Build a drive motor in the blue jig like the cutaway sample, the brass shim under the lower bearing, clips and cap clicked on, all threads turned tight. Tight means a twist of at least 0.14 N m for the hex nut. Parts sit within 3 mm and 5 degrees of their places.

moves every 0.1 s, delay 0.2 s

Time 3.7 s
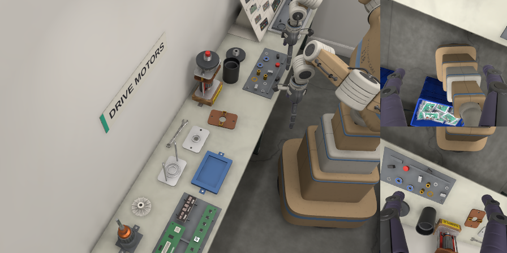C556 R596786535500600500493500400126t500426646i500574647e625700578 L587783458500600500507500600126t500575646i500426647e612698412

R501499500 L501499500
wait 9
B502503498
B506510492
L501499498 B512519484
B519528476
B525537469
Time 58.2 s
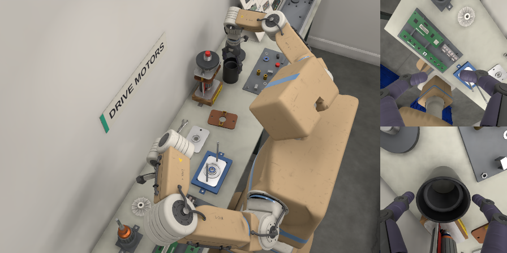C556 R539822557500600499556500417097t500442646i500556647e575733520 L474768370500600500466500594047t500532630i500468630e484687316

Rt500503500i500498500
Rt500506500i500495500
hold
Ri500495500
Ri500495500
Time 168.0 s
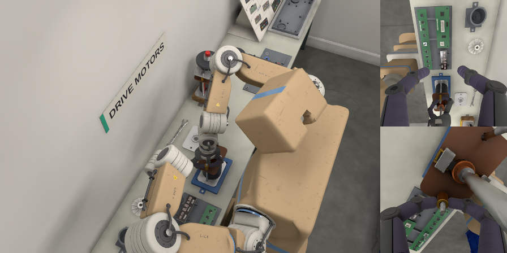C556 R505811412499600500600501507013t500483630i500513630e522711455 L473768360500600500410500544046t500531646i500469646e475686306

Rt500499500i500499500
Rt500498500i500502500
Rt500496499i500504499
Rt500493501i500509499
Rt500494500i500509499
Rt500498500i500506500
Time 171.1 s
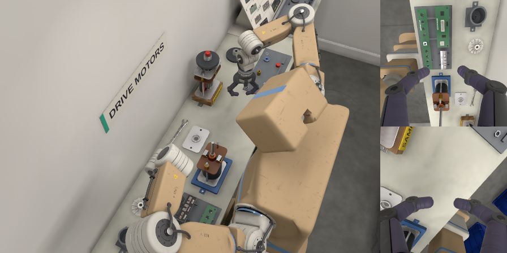C556 R549812505499600499600501507030t500477630i500523630e600725513 L474768361500600500410500544046t500531646i500469646e475686306

R527519557e515520499
R528519558e506514499
R526519556e496508501
R525520556e487507504
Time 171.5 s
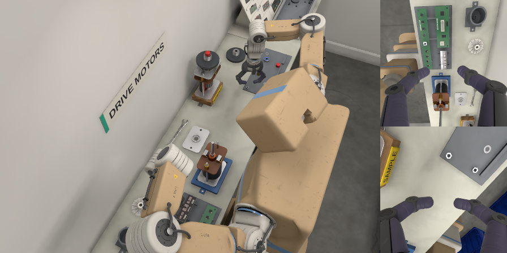C556 R562821531499600498600501507030t500477630i500523630e608733513 L474768361500600500410500544046t500531646i500469646e475686306

R523520553e479507505
R520519548e473510505
R515516538e471512505
R510513528e473514503
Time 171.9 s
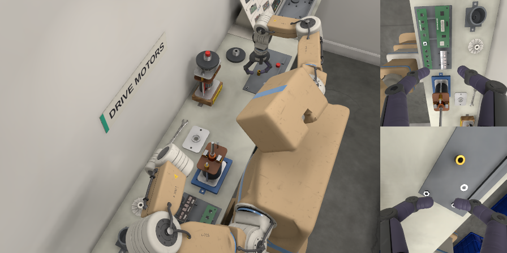C556 R572829550500600498600501506030t500477630i500523630e601737514 L474768361500600500410500544046t500531646i500469646e475686306

R504508516502500500500e480511501
R501503506
hold
hold
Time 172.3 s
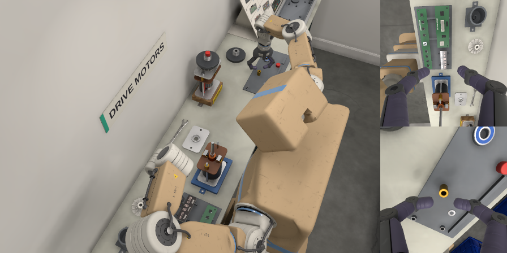C556 R575835561500600499600500506030t500477630i500523630e594741515 L474768361500600500410500544046t500531646i500469646e475686306

hold
R500498499
R500503499
R500511498
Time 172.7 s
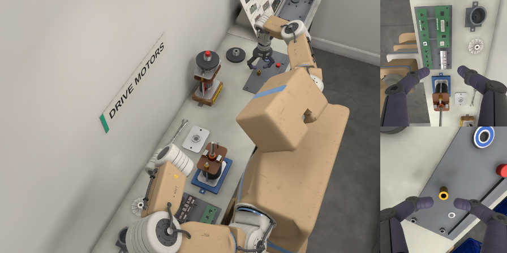C556 R575835561500600500600500506030t500477630i500523630e594741515 L474768361500600500410500544046t500531646i500469646e475686306

R501516497
R501515497500500500500
R500509498
R500503498
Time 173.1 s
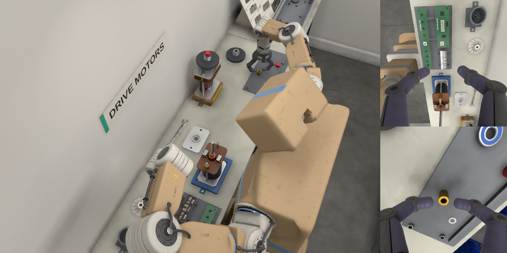C556 R575841561500600500600500506030t500477630i500523630e592744514 L474768361500600500410500544046t500531646i500469646e475686306

hold
hold
hold
hold
R500498497
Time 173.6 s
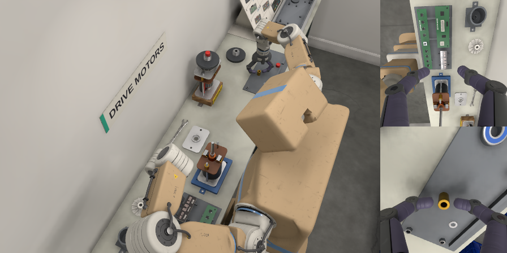C556 R575842561500600500600500506030t500477630i500523630e591745514 L474768361500600500410500544046t500531646i500469646e475686306

hold
R500497498
hold
hold
Rt500505500i500496500
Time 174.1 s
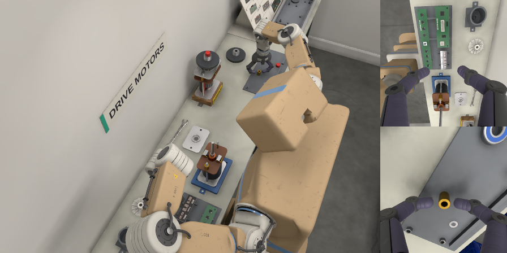C556 R575842561500600500600500506030t500477630i500523630e592745514 L474768361500600500410500544046t500531646i500469646e475686306

hold
Ri500496500
Rt500503500i500496500
Ri500496500
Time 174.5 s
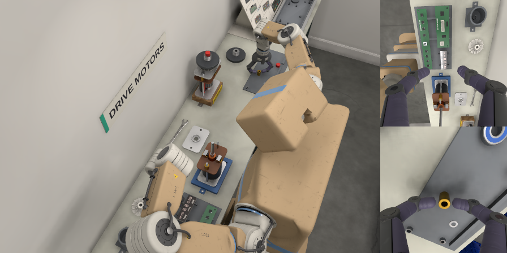C556 R575842561500600500600500506022t500481630i500519630e592745514 L474768361500600500410500544046t500531646i500469646e475686306

Rt500502500i500496500
Rt500503500i500496500
Rt500503500i500495500
Rt500500499i500499499
Rt500501498i500496498
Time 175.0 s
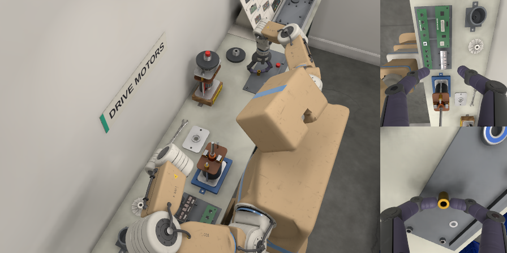C556 R575842561500600500600500506015t500484630i500515631e592745514 L474768361500600500410500544046t500531646i500469646e475686306

Rt500503497i500494496
Ri500493496
Rt500505498i500492497
hold
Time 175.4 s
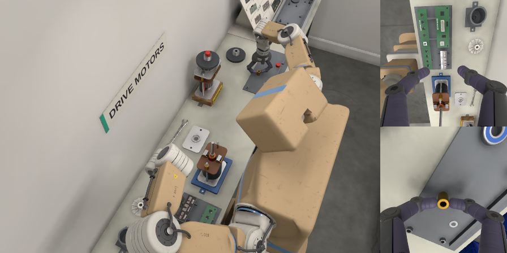C556 R575842561500600500600500506014t500484629i500514630e592745514 L474768361500600500410500544046t500531646i500469646e475686306

Ri500494498
Rt500505498i500493497
R500497498
R500492497
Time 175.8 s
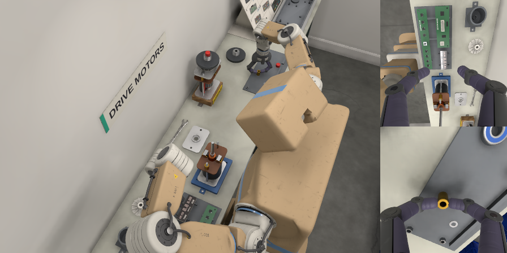C556 R575842561500600500600500506013t500484629i500514630e592745514 L474768361500600500410500544046t500531646i500469646e475686306

R498485495
R493482488
R487481478
R481478466
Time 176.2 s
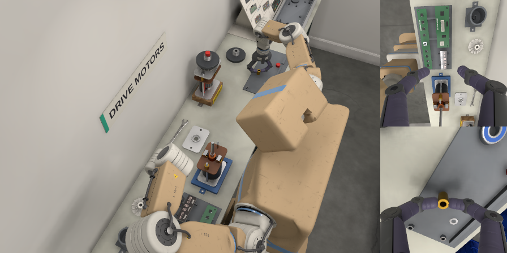C556 R574839560500600500600500506013t500484629i500514630e595742515 L474768361500600500410500544046t500531646i500469646e475686306

R477475458
R474473452
R472472448
R472473446
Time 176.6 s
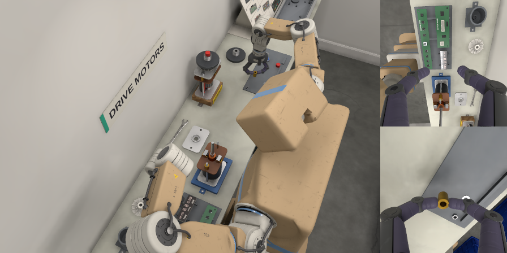C556 R566830545500600501600500506013t500484629i500514630e604737513 L474768361500600500410500544046t500531646i500469646e475686306

R473474444
R473475442e483488503 Le500500501
R473475442e477481503
R474476442e470474502
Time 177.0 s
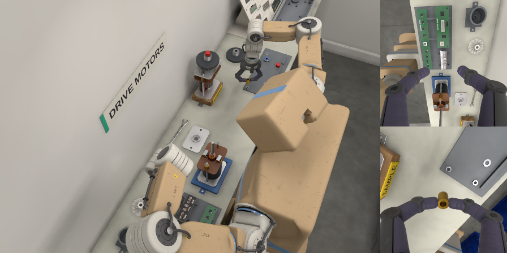C556 R554819524499600502600500506013t500485629i500514630e603734514 L474768361500600500410500544046t500531646i500469646e475686306

R475478442e464471500
R476478441e457471496
R476478440e452467491
R476479440e449468486
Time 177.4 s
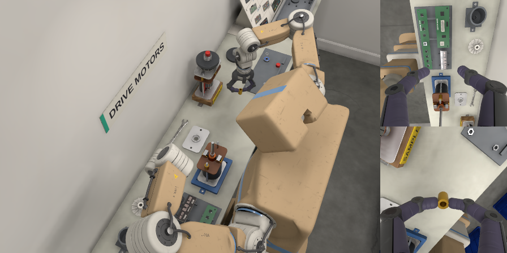C556 R541809498499600502600501506012t500485629i500514630e588723514 L474768361500600500410500544046t500531646i500469646e475686306

R477480440e448472481
R477481438498499499500e446475476
R478481438e448478472
R478482437e449479465
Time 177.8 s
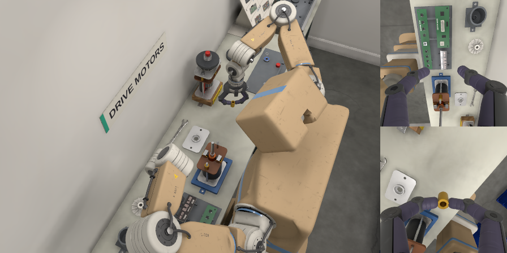C556 R532802477499600502600501506012t500485629i500514630e567711506 L473768361500600500410500544046t500531646i500469646e475686306

R479483438
R480483442
R482484446
R487487455
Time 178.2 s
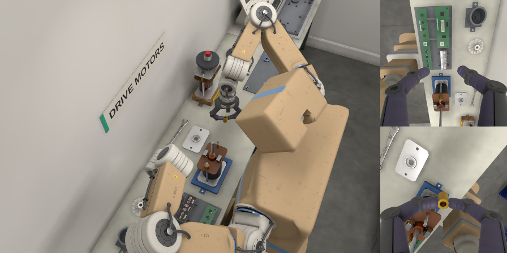C556 R523795452500600501600500507012t500485629i500514630e548702491 L473768361500600500410500544046t500531646i500469646e475686306

R491491467
R495498482
R499504493
hold
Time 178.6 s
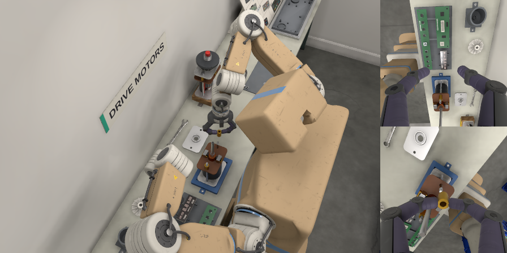C556 R517791435500600500600500507012t500485629i500514630e539700479 L473768360500600500410500544046t500531646i500469646e475686306

R501501500
hold
hold
hold
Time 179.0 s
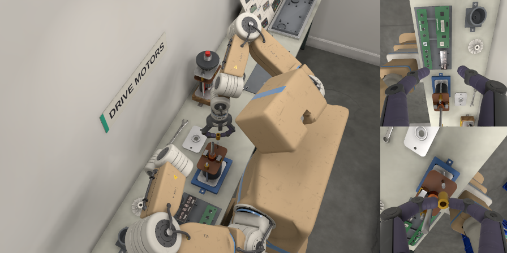C556 R517792434500600500600500507012t500485629i500514630e538701479 L473768361500600500410500544046t500531646i500469646e475686306

hold
R502499501
R502500502
hold
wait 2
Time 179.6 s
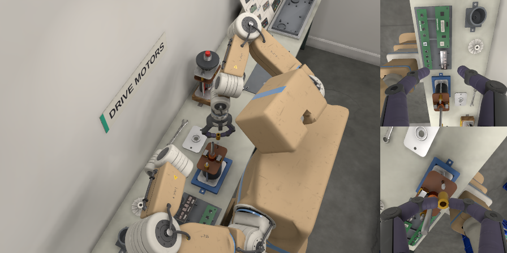C556 R517793435500600500600500507012t500485629i500514630e538701480 L473768361500600500410500544046t500531646i500469646e475686306

R502507500t500505498i500492496
R501515501e494508500
R501516501
R501512501500500501500
R502510500
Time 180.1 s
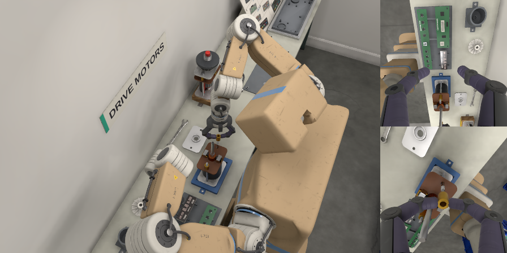C556 R517797435500600500600500507012t500485630i500514630e536704480 L473768361500600500410500544046t500531646i500469646e475686306

R502512500
R501518500
R501523500
R501521500
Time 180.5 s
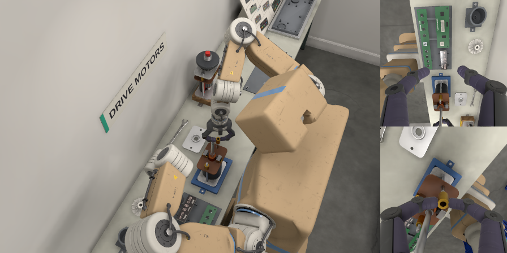C556 R517802435500600500600500507012t500485630i500514630e534708480 L473768361500600500410500544046t500531646i500469646e475686306

R501514500
R502506500
R502501500
hold
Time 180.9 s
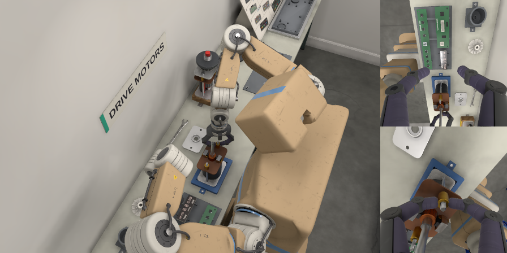C556 R517811436500600500600500507012t500485630i500514630e531713479 L473768361500600500410500544046t500531646i500469646e475686306

R501499500
Rt500503499i500494497
Rt500501500i500498499
Rt500499500i500501500
Rt500497500i500503500
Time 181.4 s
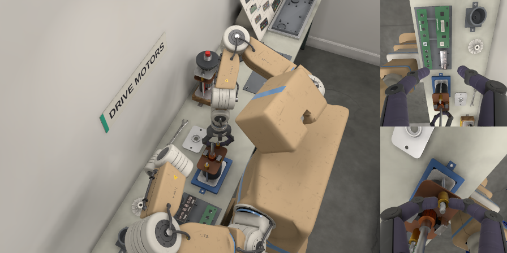C556 R517811436500600500600500507013t500484630i500514630e531714479 L473768361500600500410500544046t500531646i500469646e475686306

Rt500495500i500505500
Rt500483500i500518500
Rt500486500i500516500
Ri500512500
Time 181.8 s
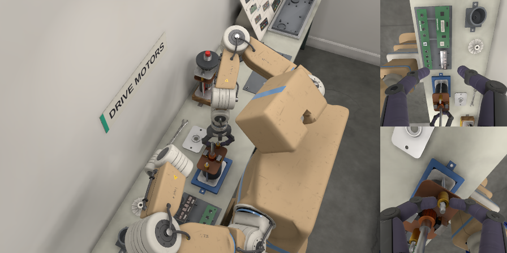C556 R517811436500600500600500507020t500480630i500517630e531714479 L473768361500600500410500544046t500531646i500469646e475686306

hold
hold
R501498500
R501493500
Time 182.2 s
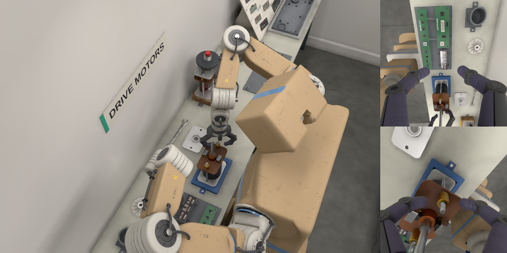C556 R517811436500600500600500507048t500467630i500531630e531714479 L473768361500600500410500544046t500531646i500469646e475686306

R500489501
R496496507
R491509514
R484522524500498500500
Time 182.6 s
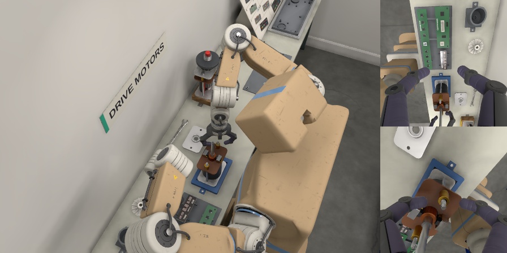C556 R515809437499600500600501507048t500467630i500532630e533712480 L473768360500600500410500544046t500531646i500469646e475686306

R478530532500495500500
R473536538500491500500e501523511
R471539541500488501500
R472537539500488501500
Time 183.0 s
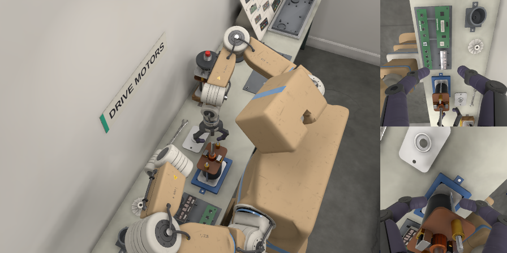C556 R507821449501600499599499514048t500467630i500532630e533721485 L473768361500600500410500544046t500531646i500469646e475686306

R475532533501490501500
R480524524501493502500
R486516516500496502500
R494508508
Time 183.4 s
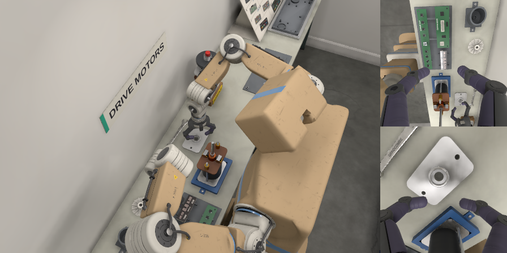C556 R497835463501600500596499528048t500467630i500532630e532730486 L473768361500600500410500544046t500531646i500469646e475686306

R499502502
hold
hold
hold
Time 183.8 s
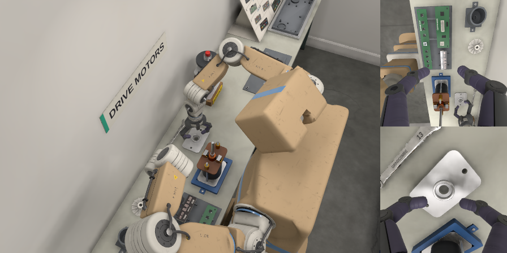C556 R495837465500600499596500529048t500467630i500532630e532732486 L473768361500600500410500544046t500531646i500469646e475686306

hold
R501498499
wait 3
R500509502
R500518503501500500500e497521498
R500520503e498523498
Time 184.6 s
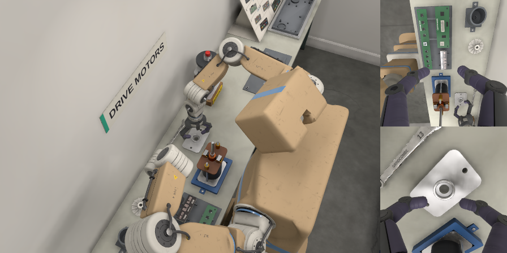C556 R494838465500600499596501529048t500467630i500532630e532733486 L473768361500600500410500544046t500531646i500469646e475686306

R501516501
R501509500
hold
R501499500500500500500
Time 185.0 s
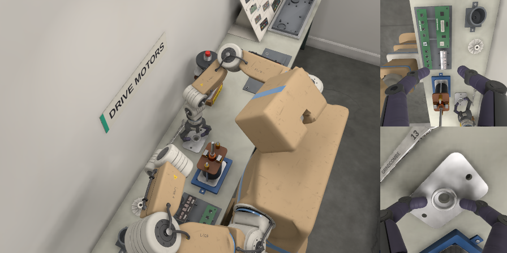C556 R494845466500600500596500529047t500468630i500532630e531740485 L473768361500600500410500544046t500531646i500469646e475686306

Ri500500501
Rt500501500
Rt500504500i500495501
hold
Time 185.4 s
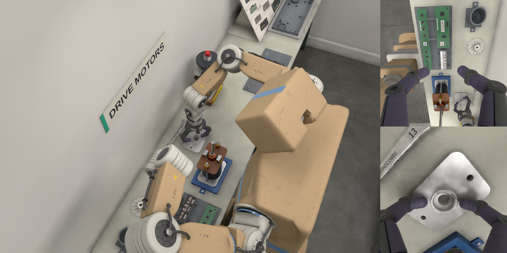C556 R494845466500600500596500529047t500468630i500531630e531740485 L473768361500600500410500544046t500531646i500469646e475686306

hold
Rt500506500i500495500
Ri500495500
Rt500502500i500500501
Rt500504498i500490497
